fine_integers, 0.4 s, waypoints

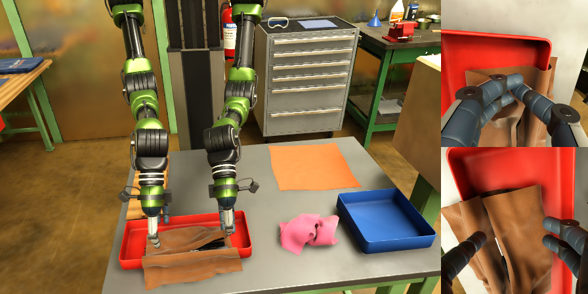R 760 -38 924, 0 -1 -100, -100 -3 0, 64, tips 0 -41 145, 12 40 147, -12 40 147. L 749 142 915, 19 3 -98, 98 10 19, 0, tips 0 5 146, 12 1 145, -12 -5 148. Base. Camera 1353 162 1560, -84 -4 -54, -3 100 -4
76013,-3762,92363,22504,-21876,80,6419,0,-4128,14531,1151,4004,14696,-1151,3997,14695,74932,14223,91523,20155,22445,2283,0,0,465,14578,1152,85,14525,-1151,-490,14771,0,0,0

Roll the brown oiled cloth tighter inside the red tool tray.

75083,-3606,92273,22498,-21880,95,8109,0,-5110,14535,1151,4924,14700,-1151,4917,14699,76088,14762,90095,19627,21861,3486,0,0,-2022,13065,1152,1485,13726,-1152,1758,13585,4,-17,0
